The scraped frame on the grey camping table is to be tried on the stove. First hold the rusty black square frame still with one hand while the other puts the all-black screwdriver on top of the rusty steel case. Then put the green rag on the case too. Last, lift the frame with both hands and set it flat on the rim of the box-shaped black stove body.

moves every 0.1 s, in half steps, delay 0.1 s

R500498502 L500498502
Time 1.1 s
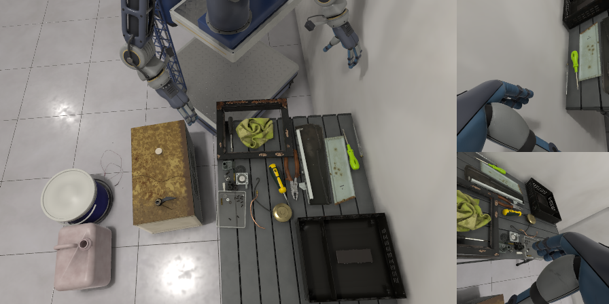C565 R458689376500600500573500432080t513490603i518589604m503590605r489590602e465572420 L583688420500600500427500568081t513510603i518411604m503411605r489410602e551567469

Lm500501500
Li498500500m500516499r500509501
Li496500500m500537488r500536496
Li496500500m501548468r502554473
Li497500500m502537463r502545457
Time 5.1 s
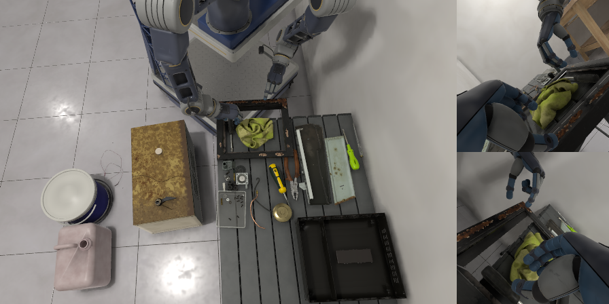C565 R493730391505599511600494506023t512521605i518557605m503557605r490558602e465605389 L527733417470585456515550585026t512488604i513434605m505463563r491466556e565636427

L492528496500502498500
L490534496
L492534496502502500500
L494530498
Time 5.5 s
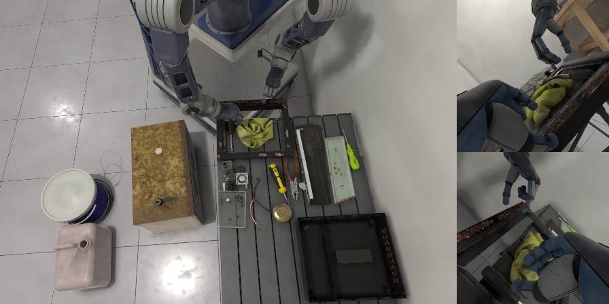C565 R493730391505599511600494506023t512521605i518557605m503557605r490558602e465605389 L526739416471585456517550585026t512488604i513434605m505463563r491466556e564642426

L496524498
L498520500e492522498
L500518502e490520498
L500510502e494510498
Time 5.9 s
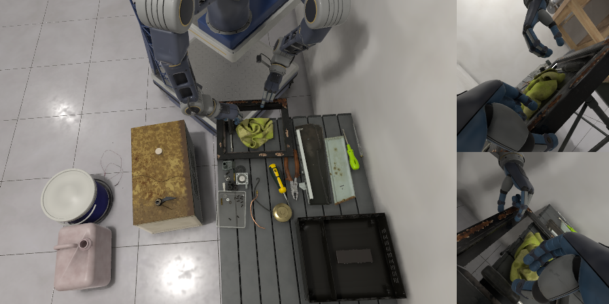C565 R493731391505599511600494506023t512521605i518557605m503557605r490558602e465605389 L525745415470585457517549585026t512488604i513434605m505463563r491466556e562647426

Le500502500
hold
hold
R500514498 Lt500495500i500505500
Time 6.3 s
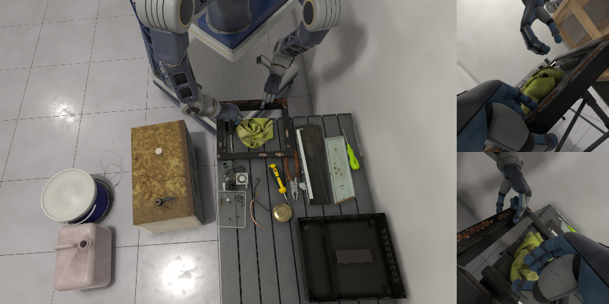C565 R493730391505599511600494506023t512521605i518557605m503557605r490558602e465605388 L525746415470585457517549585026t512488604i513434605m505463563r491466556e562647426

R502530496500502500500
R502538496 Lt500495500i500505500
R502536496 Lt500496500i500505500
R502530496 Lt500496500i500506500
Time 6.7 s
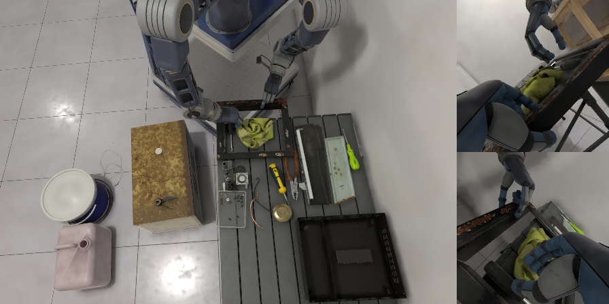C565 R493736390505599511600494505023t512521605i518557605m503557605r490558602e464611386 L525746415470585457517549585021t513483605i513437606m505463563r491466556e562647426

R500524498 Lt500501500
R500520500 Li500505500
R500520500e488520499 Lt501488498i502514497m500500499r500500499
R500520502 Lt502475493i503525492m500500497r500500497
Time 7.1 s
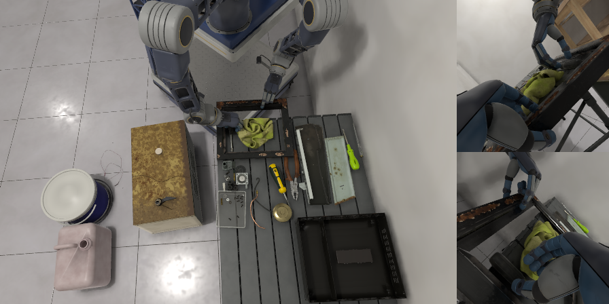C565 R493742389505599511600494505023t512521605i518557605m503557605r490558602e463617384 L525746415470585457517549585020t513484605i512438606m505463563r491466556e562647426

R498518502 Lt503467488i505532486
Rt500499500 Lm500500497
R498504500 Lt502469487i506533485m500500497r500500498
Lt502470488i506532486r500500498
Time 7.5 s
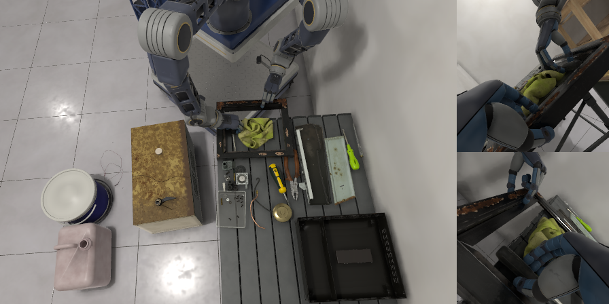C565 R494746389505599511600494505020t513524604i518557605m503557605r490558602e461620384 L525746416470585457517549586014t514479604i513441606m506463559r491466553e562647426

Rt499496501 Lm500500497r500500498
R498500502i500498500m500499500r500498500 Lr500500498
Rt499498501i500495500m500495500r500495500
Lm500500498r500499498
Rt500503499i500498499m500499499r500494500
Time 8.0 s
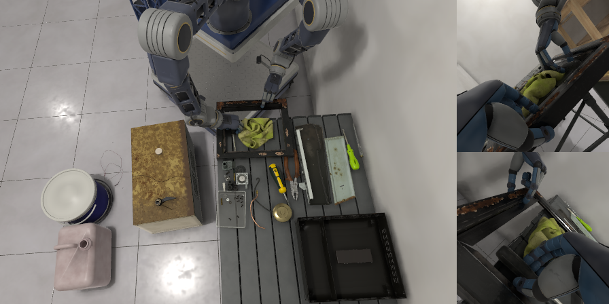C565 R494746389505599511600495505019t513523605i518555606m503555606r490555602e461620384 L525746416470585457517549586014t514479604i512441605m506463556r491466550e562647426

Rt500509498i500495499m500498499r500495500
Rt501514497i500493498m500497499r500497499 Lt501470488m500499498r500499498
Rt501513497m500496499r500497499
Rr500496499
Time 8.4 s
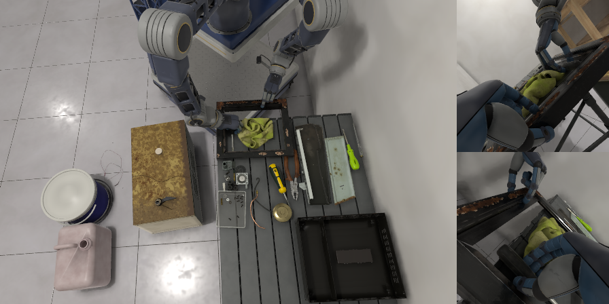C565 R494746389505599511600494505017t513525605i518554606m503554605r489552603e461620384 L525746416470585457517549586015t513479604i512441605m506463553r491464548e562647426

Rt500513496i499492498r500497499
R498492502
R498480502r501497499
R500472502
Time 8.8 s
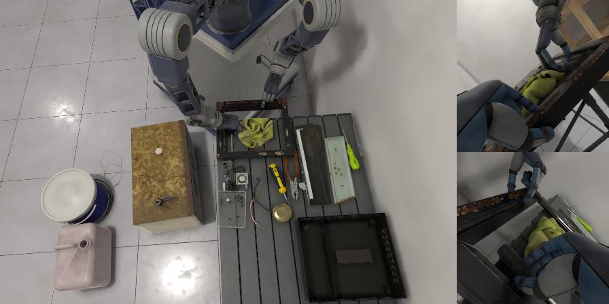C565 R493745389505599511600495505016t514525605i517554606m503554605r489551603e461619384 L525746416470585457517549585015t513479604i512441605m506462553r491464547e562647426

R500468502
R500462500
R500454500
R500454502
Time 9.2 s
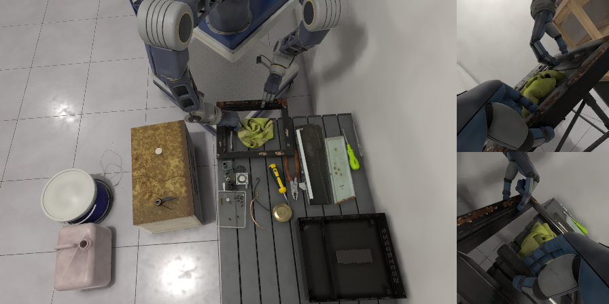C565 R493739389505599511600494505016t514525605i517554606m503554605r490551603e463613385 L525746416470585457517549585015t513479604i512441605m506462553r491464547e562647426

R500460502
R500472502
hold
hold
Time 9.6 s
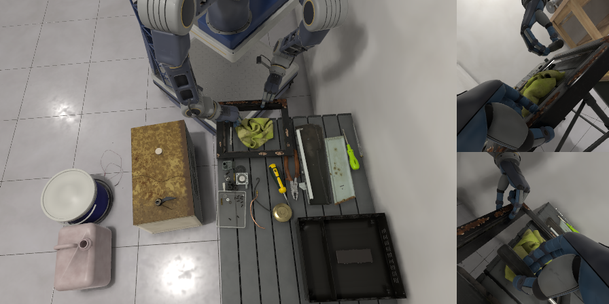C565 R493731389505599510600495505016t514525605i517554606m503554605r490551603e465606388 L525746416470585457517549585015t513479604i512441605m506462553r491464547e562647426

R496498500500502500500
R478496505500508500500
R456494510500516500500
R433492515500524500500e441494529
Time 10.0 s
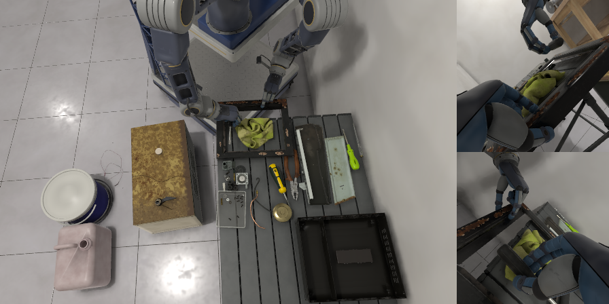C565 R492730389505599511600495503016t514525605i517554606m503554605r490551603e464605389 L525746415470585457517549585015t513479604i512441605m506462553r491464547e562647426

R415492518498530500500 Lt500473490i506530488
R407492518498534498500 Lt498480494i504522493m500500499
R407492520500536498500 Lt497486496i503517495
R413498520500536500500 Lt498485496i504518495
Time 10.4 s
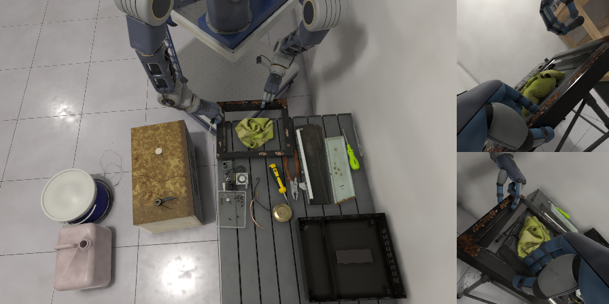C565 R472729393508599508597494478016t514525605i517554606m503554605r490551603e447604398 L525746415470585457517549586015t513479604i512441605m506462552r491464547e562647426

R419508518500536500500 Lt498481494i504522493
R423520518500536500500 Lt499477492i504525491m500500501
R425530518498536500500e436534541 Lt499474491i503528489
R427542519498538500500 Lt500471489i504530487
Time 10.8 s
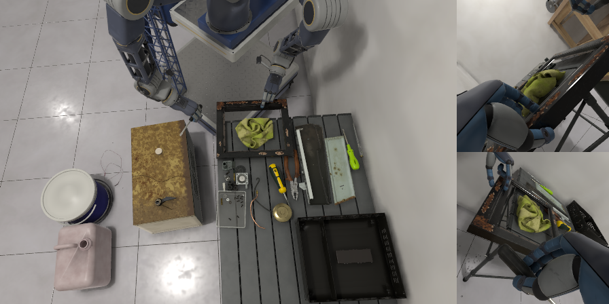C565 R455732397510599506588494453016t514525605i517554606m503554605r490551603e435608406 L525746415470585457516549586016t513480604i513441606m506462552r491464547e562647426

R427552519498538498500 Lt500469487i503533485
R431562517500536498500 Li499532485
R433572517500536500500 Lt508473490i501528488
R437580517498534500500 Lt514478493i501524491
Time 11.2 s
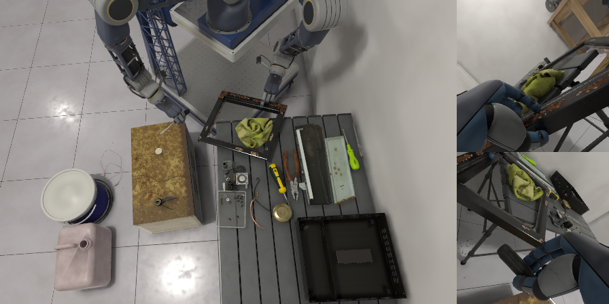C565 R440744400513599502572492431016t514525605i517554606m503554605r490551603e422622414 L525746416470586458517548586012t501478602i515443606m506462553r491464547e562647426

R443584517498534500500 Lt518474491i503526489
R447586517500536500500e460586544 Lt518469489i505528488
R447586517500536500500e472588535 Lt515467487i505529487
R447586517498536500500 Lt515467487
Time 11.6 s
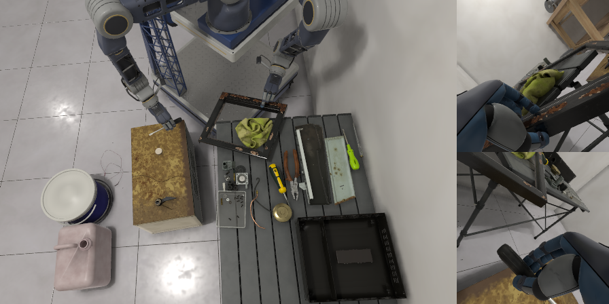C565 R427763403513599499551492414016t514525605i517554606m503554605r490551603e414642422 L525746416470586458517548586014t505480604i513443605m506462553r491464547e562647426

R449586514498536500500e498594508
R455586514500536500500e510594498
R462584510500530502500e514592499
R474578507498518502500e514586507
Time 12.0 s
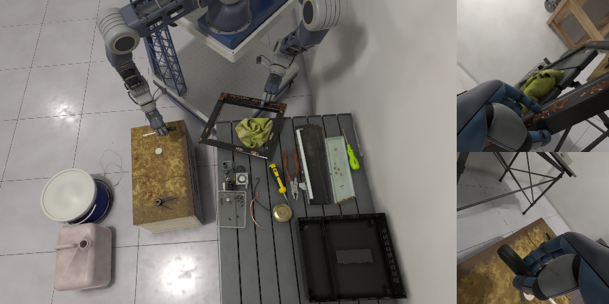C565 R417782406513599495527492404016t514525605i517554606m503554605r490551603e415662424 L525746415471586458517548586014t507480604i515443606m506462553r491464547e562647426

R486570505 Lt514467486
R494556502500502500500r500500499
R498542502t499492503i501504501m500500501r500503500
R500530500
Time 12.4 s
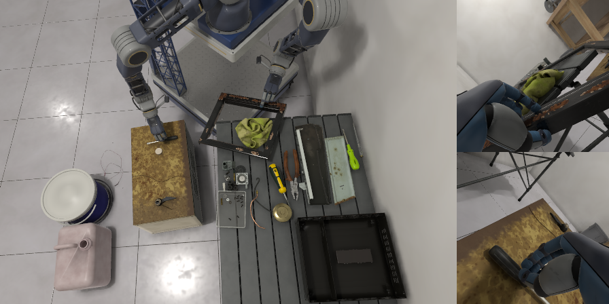C565 R414796407513599494521491403000t513537601i517547604m503551604r490550602e418676426 L525746416471586458518548586014t509479604i515443606m506462553r491464547e562647426

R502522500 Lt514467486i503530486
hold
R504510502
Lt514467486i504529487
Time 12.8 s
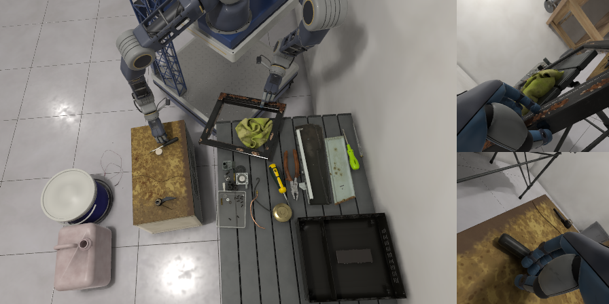C565 R414800407513599493521491403011t512527605i518551605m503551605r490552602e419678427 L525746416470586458518548586015t510480604i513443605m506462553r491464547e562647426

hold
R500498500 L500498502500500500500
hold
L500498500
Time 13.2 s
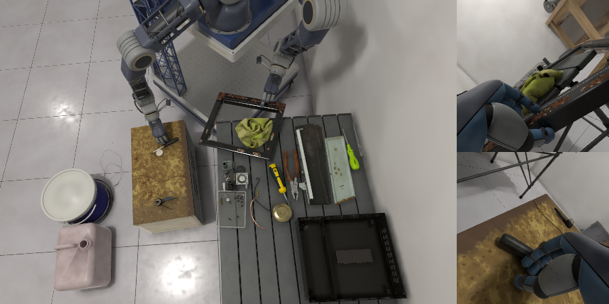C565 R414800407513599494521491403011t512527605i518552605m503551605r490552602e419678427 L525746416471586459519548586015t513480604i514443605m506462553r491464547e562646426

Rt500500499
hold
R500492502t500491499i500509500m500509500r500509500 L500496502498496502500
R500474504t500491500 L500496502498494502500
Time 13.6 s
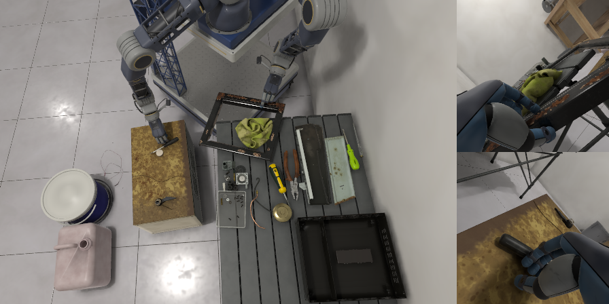C565 R414800407513599494521491403012t513527604i518552605m503551605r490552602e419678426 L525746415471586459519547586015t515480604i514443605m506462553r491464547e562646426

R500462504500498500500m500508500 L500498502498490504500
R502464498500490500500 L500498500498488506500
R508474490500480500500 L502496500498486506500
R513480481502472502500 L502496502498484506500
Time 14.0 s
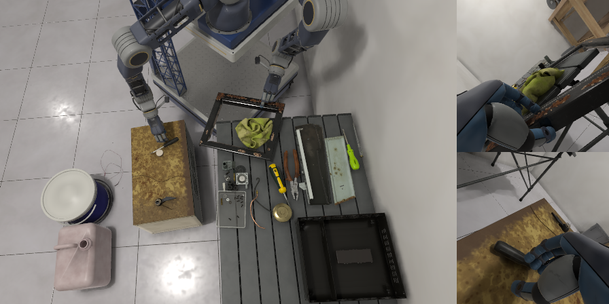C565 R414794407513599494524491403029t512519604i518560605m503560605r490561602e417672425 L525746416471586458514548587015t515481604i514443605m506462553r491464547e562647426

R515482475504468502500 L500498502498482506500
R515484475504470502500 L500498500498482508500
R513486479502474500500 L500496500496482508500
R509488484500478500500 L500496502496484506500
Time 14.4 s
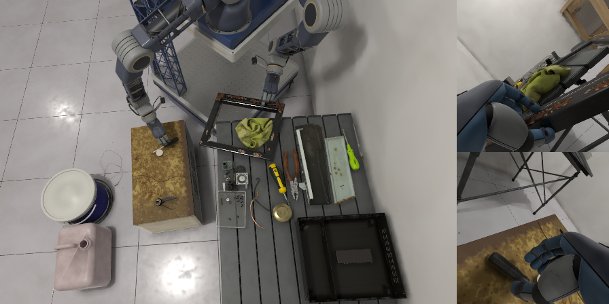C565 R418790402512599500547494412030t512518604i518561605m503561605r490561602e422669415 L525746415473585454501548588015t512480604i514442606m506462553r491464547e565651427

R506492490500484500500 L500496502498486504500
R504496496 L502498500498488504500
L502498500498492504500
hold
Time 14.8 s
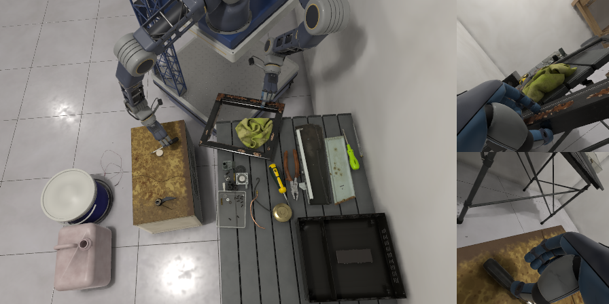C565 R419789400512599501555494416030t512518604i518561605m503561605r490561602e423668413 L525746415475584452494548588015t510480604i515442606m506462553r491464547e566653427

L502496500498496502500t515466485
hold
hold
R500514500 L502496502496502500500
R500528500500498500500 L500496502496510498500
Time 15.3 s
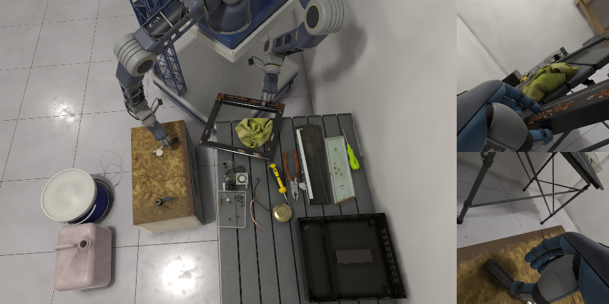C565 R419789400512599501555494416030t512518604i518561605m503561605r490561602e423670413 L525746415474584452493548588015t510480604i515442606m506462553r491464547e565653427

R500532502 L500496500498516494500
R500526500 L498496500498520494500
R500524500 L498496500498522494500
R500520500 L498498500498522494500
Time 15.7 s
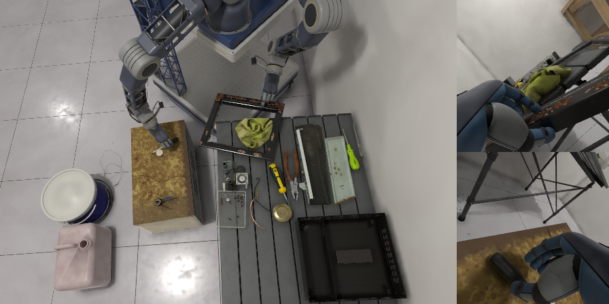C565 R419796399512599501555494417030t512518604i518561605m503561605r490561602e425677415 L524746415472585456508548587015t516480604i514442606m506462553r491464547e563649426

R500518502 L498496500496518494500
R500518502 L498496502498512496500t507467486
hold
hold
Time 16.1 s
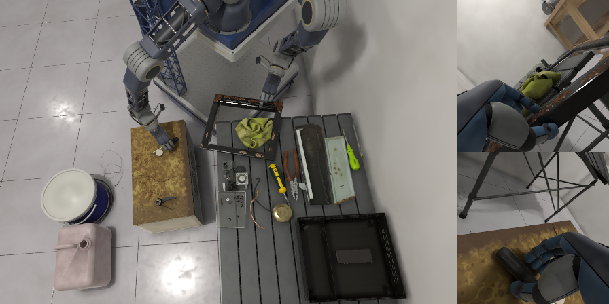C565 R419800400512599501555494417030t512518604i518561605m503561605r490561602e426680416 L524746415470586458521548585015t520480604i513442606m506462553r491464547e561646425

Lt503468486
hold
Rt500504500i500496500m500495500r500495500
Lt502468486
Rt500504500i500496500m500495500
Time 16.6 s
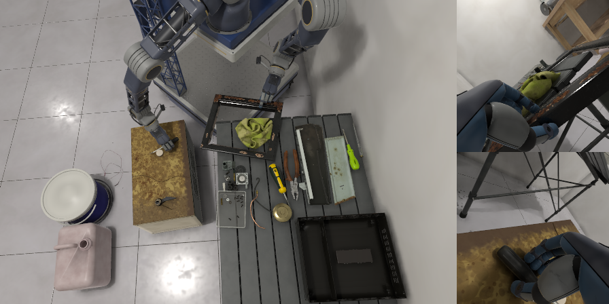C565 R419800400512599501555494417024t512521604i518558605m503557605r490558602e426680416 L524746415470586459521548585015t520480604i513442606m506462553r491464547e561646425

Rt500503500i500496500m500495500r500495500
Rt500503500i500496500m500495500 Lt501468487
Rt500503500i500496500r500496500
Rt500502500i500499500m500500499r500496500
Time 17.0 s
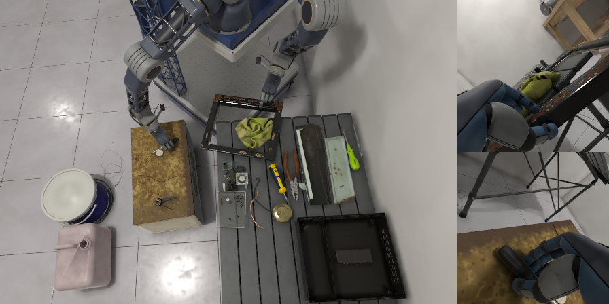C565 R419800400512599501555494417018t513522604i518554605m503553606r490553602e426680416 L524746415470586459521548585015t519480604i513442606m506462553r491464547e561646425

Rt501507498i499498499m500499499
Rt501512496i499495498m500498498
Rm500497499
Rt500511497i500493498m500495499r500498499 Lt500468487
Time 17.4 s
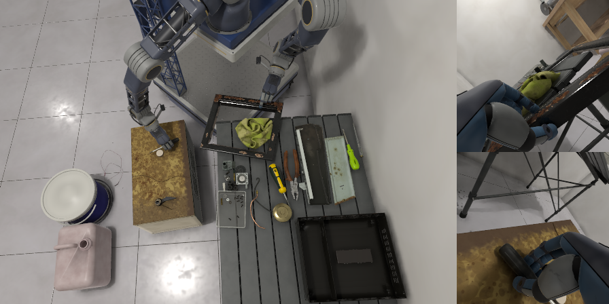C565 R419800400512599501555494417016t513525604i517555605m503554605r490551602e426680416 L524746415470586459521548585015t519480604i513442606m506462553r491464547e561646425

Ri500492498
hold
hold
Ri500493498
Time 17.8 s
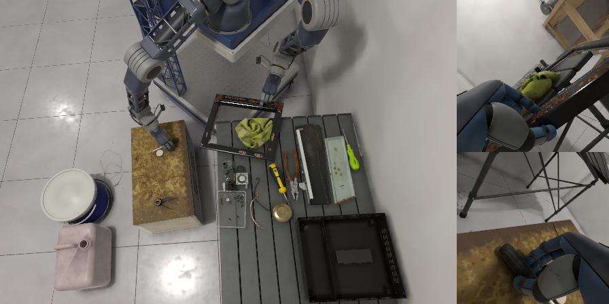C565 R419800400512599501555494417016t513525604i517554605m503553605r490550602e426680416 L524746415470586459521548585015t517480604i513442606m506462553r491464547e561646425

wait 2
R500486500
R500472502
R498466504 Lt500468487i505530486
R496466506
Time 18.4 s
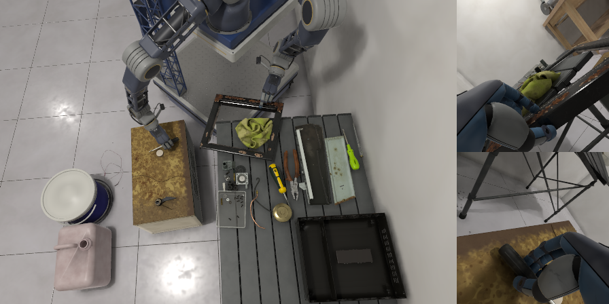C565 R419797400512599501555494417016t513525604i518554605m503553606r490550602e425677415 L524746415470586459521548585015t516480604i513442606m506462553r491464547e561646425

R494472510500508500500
R495480516500518500500 Lt501471489i504528488
R491488522498526500500t499511497e475480527 L500498502t500479494i502520493m500500499
R487494529498530498500e472488539 Lt500485496i501515496
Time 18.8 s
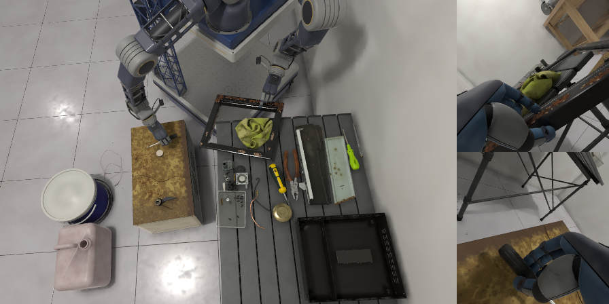C565 R418791402512599500548494412016t513525604i518554605m503553606r490550602e421670417 L524746415470586458520548585015t514480604i513442606m506462553r491464547e561646426

R487504529498528498500e480502535 Lt501481495i502518495
R491514524498524500500e487512529 Lt502477493i503520493
R495518516500518500500e491516524 Lt502479494i503519494
R494516510500512500500e497516516 Lt502477493i503521493
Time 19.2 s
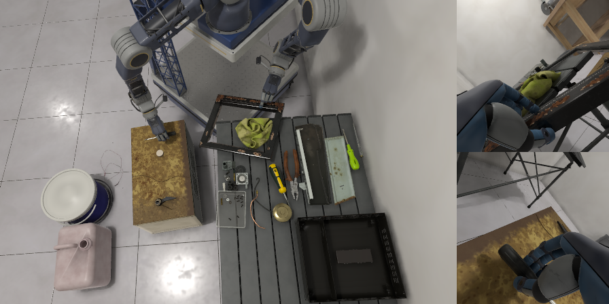C565 R416793407512599497531493405016t513525604i518554605m503553606r490551602e418671423 L524746415470586458520548585016t513481604i512442606m506462552r491464547e561647426

R496518506e502520510 Lt502474491i504524491m500500501
R500520504 Lt503471489i505526489
R500520502 Lt504468487i506529487
R500520502 Lt504467486i506530486
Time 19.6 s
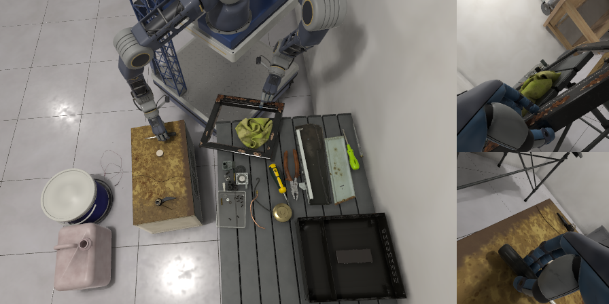C565 R415797408512599496526493404016t513525604i518554605m503553606r490551602e418675425 L524746415470586458520548585015t513480604i512442605m506462552r491464547e561647426

R500512500 Lt504468487
Rt498510497m501496498
hold
hold
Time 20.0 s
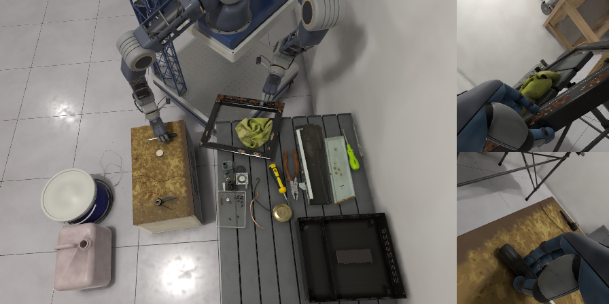C565 R415800408512599496526493404016t512525604i518554605m503553605r490551602e419678426 L524746415470586459520548585015t513480604i512442605m506462553r491464547e561647426

hold
Rt499508498i500496499m500497499r500499500
Rt500503500i500499500m500499500
Rt500499500i500501500m500501500r500501500
Rt500497500i500503500m500503500r500503500
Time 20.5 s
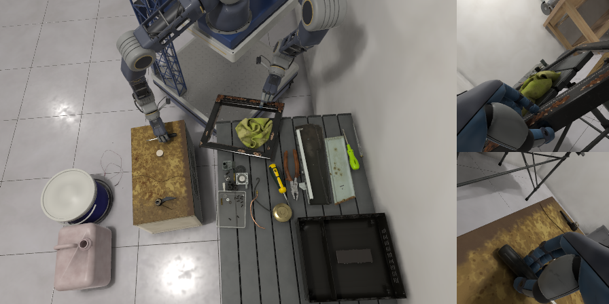C565 R415800408512599496526493404018t512523604i518554605m504553606r489551602e419678426 L524746415470586459520548585015t513480604i512442605m506462553r491464547e561646426

Rt500495500i500505500m500505500r500504500
Rt500482500i500517500m500514500r500515500
Rt501481500i500518500m500518500r500520500
Rt501482500r500517500
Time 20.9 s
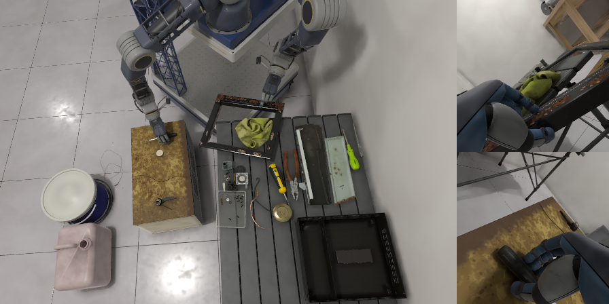C565 R415800408512599496526493404036t512515604i518564606m504562606r489560602e419678426 L524746415470586459520548585015t513480604i512442605m506462553r491464547e561646426

R498500502t501487500m500509500r500511500
Rt501491499
R500500502i500501500
hold
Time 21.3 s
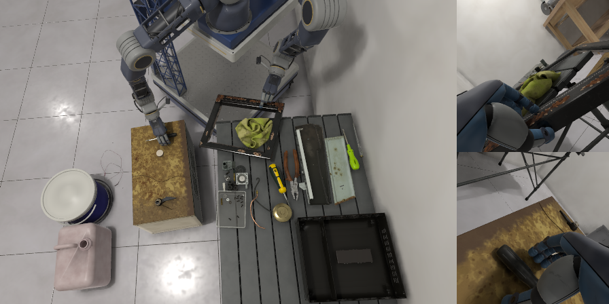C565 R415800408512599496526493404062t513500604i518574605m503574606r489575602e419678426 L524746415470586459520548585015t513480604i512442605m506462553r491464547e561646426

R500496500
R500476500t500500501
R500452500t500505501 Lt503468486
R502432500t499506501
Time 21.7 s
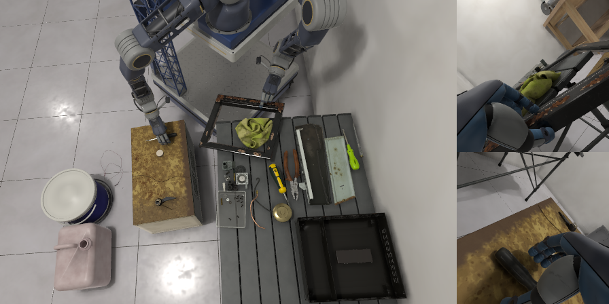C565 R415797409512599496526493404064t513498604i518574605m503574606r489575602e418676425 L524746415470586459520548585015t513480604i512442605m506462553r491464547e561646426

R506422498
R514416493500494500500t500503500 Lt502471489i505528489
R522410491500490500500 Lt503468487i506530486
R533404486498486502500t500501500 Lt502471489i505528488
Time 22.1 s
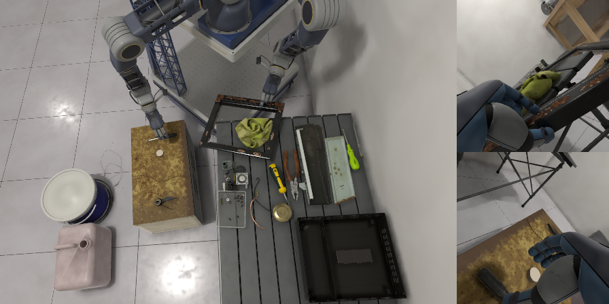C565 R418777407511599497530493405058t513504604i518574605m503574606r489575602e416655419 L524746415470586458520548585015t513480604i512442605m506462553r491464547e561647426

R541400482498482502500e515400469 Lt501479493i503520493m500500499e500500500
R545400480500482502500e523398469 Lt500485496i502514496
R547400480500482502500e529398473
R551402478500480502500 Lt501484496
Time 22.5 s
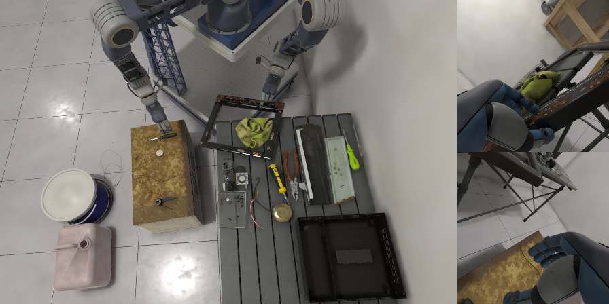C565 R427756403509600497542494409058t513504604i518574605m503574606r489575602e421633413 L524746415470586458520548585016t512480604i512442605m506462552r491464547e561647426

R553404479500480502500
R561408479500480502500
R569416479500480502500
R581428476500478502500
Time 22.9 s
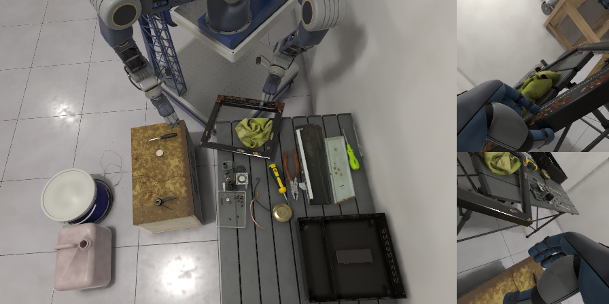C565 R438739399507600498553495416058t513504604i518574605m503574606r489575602e429617409 L524746415470586458520548585016t512481604i512442605m506462552r491464547e561647426

R589438478500478502500
R597452477500478502500
R601464477498478502500
R605478479498480502500
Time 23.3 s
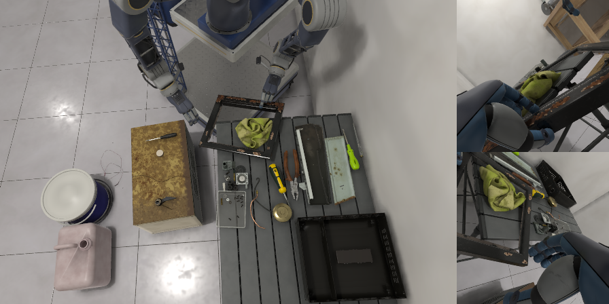C565 R461726393505600499568496427058t513504604i518574605m503574606r489575602e446600402 L524746415470586458520548585016t512481604i512442605m506462552r491464547e561647426

R609488481500480502500
R609498481500480504500
R609504481500482504500
R609508483500482502500
